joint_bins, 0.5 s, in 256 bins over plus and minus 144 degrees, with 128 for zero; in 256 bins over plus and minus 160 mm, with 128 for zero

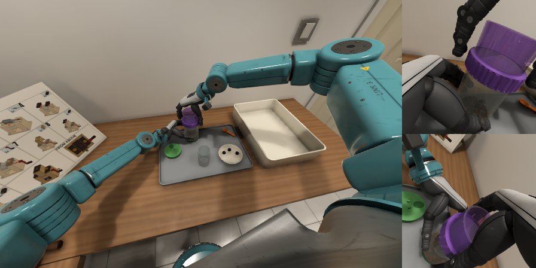R joints 110 44 -113 95 88 -39 14, 575 -173 943, -1 0 -100, 77 64 -1, 86, tips 15 -4 125, 22 97 126, 4 97 126. L joints 69 2 -86 53 118 -13 15, 579 -170 867, -21 -86 -47, -97 24 0, 58, tips 15 -8 125, 21 -81 125, 4 -81 125. Torso joints 277. Base. Head -24 47. Camera 152 -33 1331, 62 -28 -73, -41 -91 0

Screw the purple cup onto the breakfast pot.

113 124 150 110 147 107 76 194 128 133 128 127 122 128 128 121 128 128 128 128 128 128 128 128 114 128 128 128 128 128 128 128 128 128 129 128 128 128 128 128
